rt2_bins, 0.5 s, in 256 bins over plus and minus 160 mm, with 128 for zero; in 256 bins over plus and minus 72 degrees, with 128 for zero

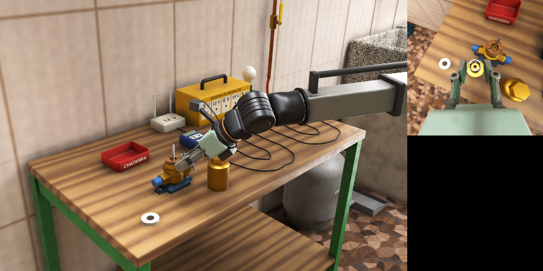R 637 791 112, 67 27 -69, 38 -93 0, 36. Camera -34 1407 602, 64 -64 -42, -70 -71 2

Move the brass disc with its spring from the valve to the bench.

0 118 131 74 128 129 129 185
